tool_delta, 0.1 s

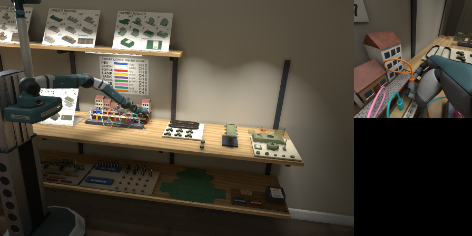R -248 758 2085, 1 76 66, 100 -5 4, 2, tips 18 34 107, 19 57 108, 7 45 62. Base. Camera 822, 1 35 94, 100 -4 0

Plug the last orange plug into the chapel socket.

R496501502501495496498t501504498i501497498m500499501 B500500500
